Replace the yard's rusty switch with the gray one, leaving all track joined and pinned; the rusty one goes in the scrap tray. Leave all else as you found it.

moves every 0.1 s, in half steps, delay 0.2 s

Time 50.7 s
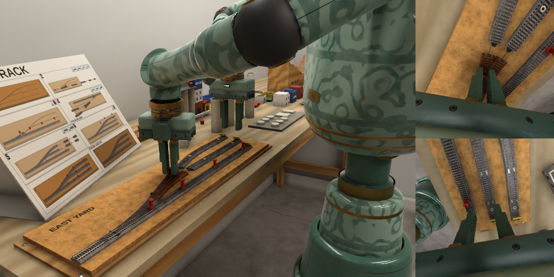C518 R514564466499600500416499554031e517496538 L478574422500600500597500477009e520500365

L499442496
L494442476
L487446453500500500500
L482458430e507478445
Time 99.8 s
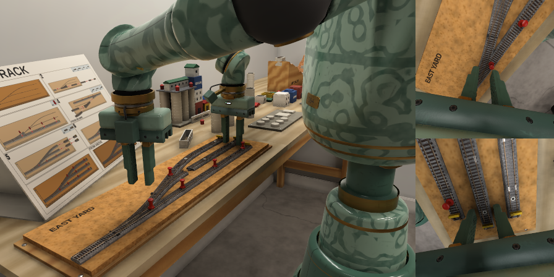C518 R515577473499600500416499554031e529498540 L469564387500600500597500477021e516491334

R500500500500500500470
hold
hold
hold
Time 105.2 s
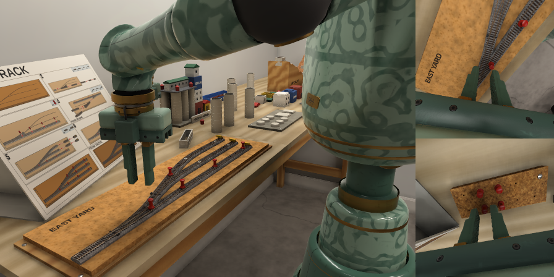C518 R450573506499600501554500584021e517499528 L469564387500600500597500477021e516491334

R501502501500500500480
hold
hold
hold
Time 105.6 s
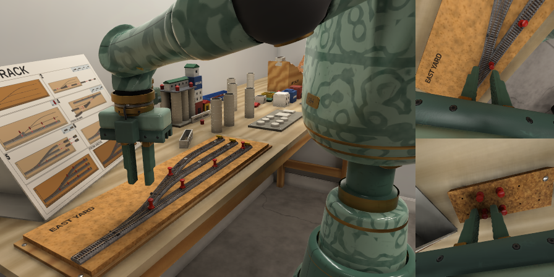C518 R450576507499600501554500584012e517500527 L469564387500600500597500477021e516491334

R500496500
R501482499
R503462497
R508442490500492500500
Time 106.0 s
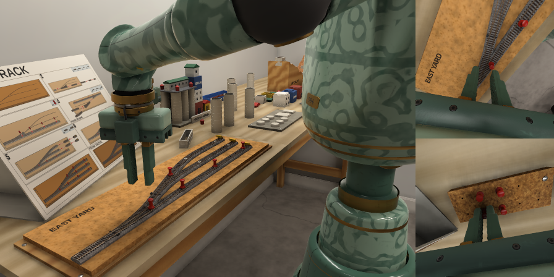C518 R450575507499600501554500584009e517500527 L469564387500600500597500477021e516491334

R515432478500482500500
R526440454500464500500
R537456434501446499500
R545474424501438499500
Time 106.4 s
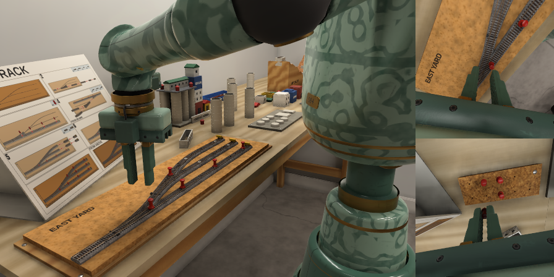C518 R452563503498600501545500589009e518494532 L469564387500600500597500477021e516491334

R548488419499434499500
R549496415499430499500
R549498415499430499500
R549498415499430499500
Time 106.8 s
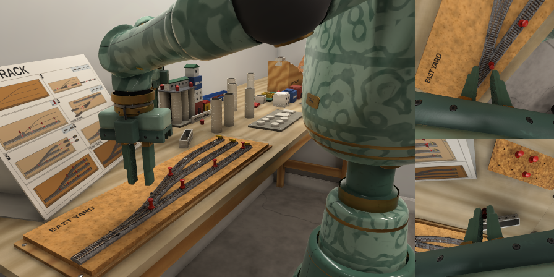C518 R461558486498600501498499600009e517491533 L469564387500600500597500477021e516491334

R548500416500430500500
R546500417500432500500
R548502419500434500500
R545506424499438499500
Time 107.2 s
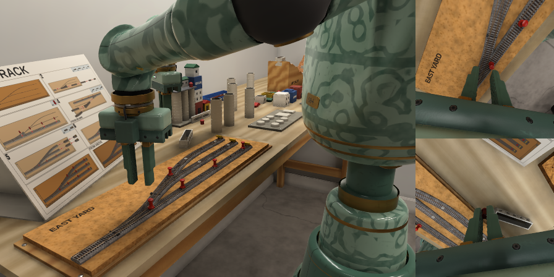C518 R472558467498600501447498585009e513491527 L469564387500600500597500477021e516491334

R541514430499444499500
R534526442500452500500
R526536454500462500500
R515538472499478499500
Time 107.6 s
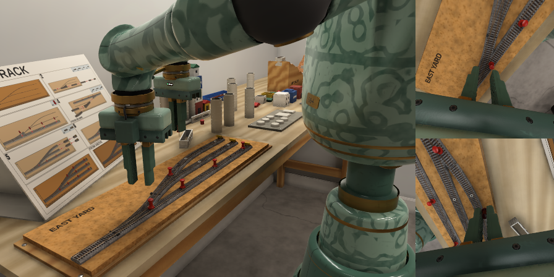C518 R481560450498600500415498552009e507492518 L469564387500600500597500477021e516491334

R508536488500492500500
R503522497500498500500
hold
hold
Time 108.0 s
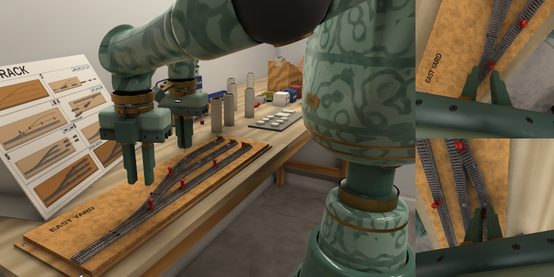C518 R484569445499600501408499539009e506496512 L469564387500600500597500477021e516491334

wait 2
R501504501
R501510501
R501510501
R503506500
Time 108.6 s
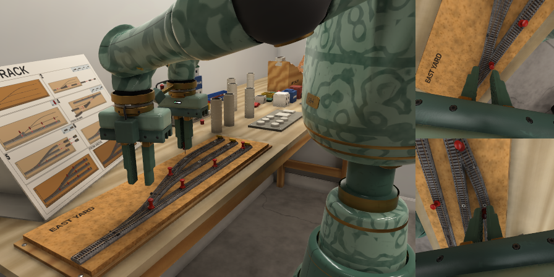C518 R484569445499600500408499539009e506497512 L469564387500600500597500477021e516491334

R503506500
R500506500
R500506500
R500506500
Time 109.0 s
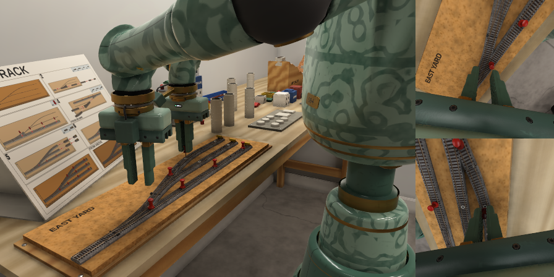C518 R484571445499600500408499539009e507498512 L469564387500600500597500477021e516491334

hold
hold
R501506499
R501510499
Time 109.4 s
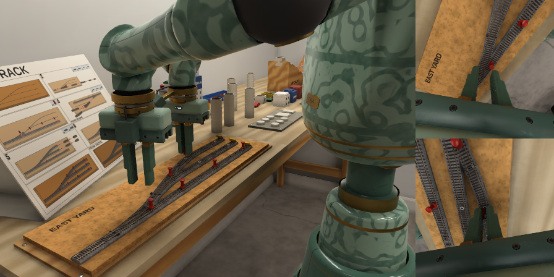C518 R484572445499600501408499539009e507498511 L469564387500600500597500477021e516491334

R501512499
R501514499
R501516499
R503520500
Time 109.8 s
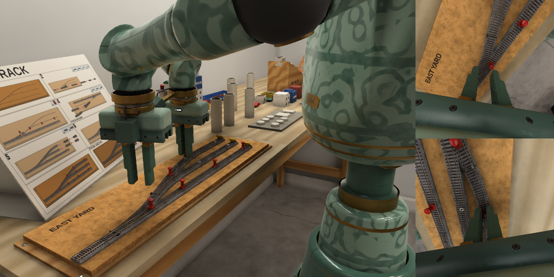C518 R484573445499600501408499539009e507499511 L469564387500600500597500477021e516491334

R501522501
R503526503500500500500
hold
hold
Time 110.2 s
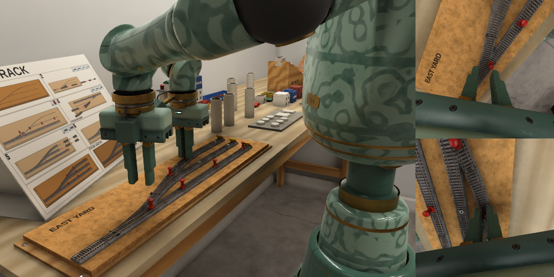C518 R484575445499600500408499539009e507500511 L470564387500600500597500477021e516491334

R501510501
R501502501501500499512
R503500500
R500492500
R500468503500502500500
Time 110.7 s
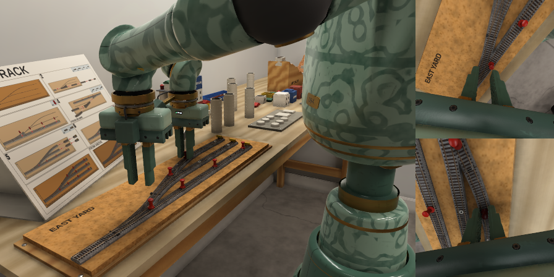C518 R484575445498600500408498539021e507500511 L469564387500600500597500477021e516491334

R498446510500506500500
R486444535500526500500
R473454562500546500500
R465470580500558500500
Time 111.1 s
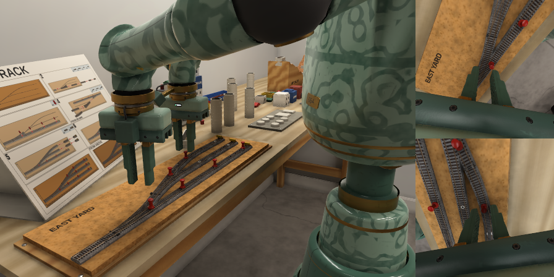C518 R484569446498600501409498541021e506496513 L469563387500600500597500477021e516491334

R459484589500566500500
R457494593500570500500
R457498596500570500500 L500500500
R456500597500570500500
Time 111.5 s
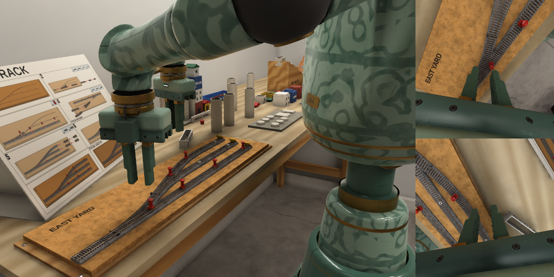C518 R476562462498600501434499575021e511492525 L469563387500600500597500477021e516491334

R457500596501570501500
R459500594501570501500
R457500593500570500500
R459504589500566500500
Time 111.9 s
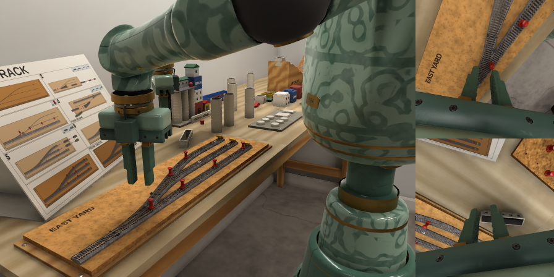C518 R467561484499600501482499598021e518492534 L469564387500600500597500477021e516491334

R461510582501560501500
R468518569501552501500
R476528557500542500500
R484534536501526501500
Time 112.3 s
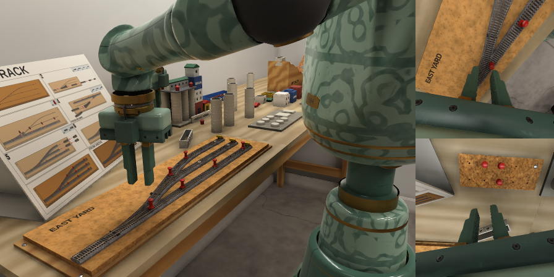C518 R458563504499600501533499594021e521492537 L469564387500600500597500477021e516491334

R492534518501514501500
R497520506
hold
R501500499
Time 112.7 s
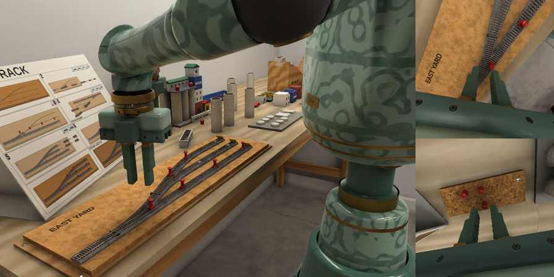C518 R454570513499600501554500584021e521495535 L469564387500600500597500477021e516491334

hold
R501502499
R501512499
R501522499
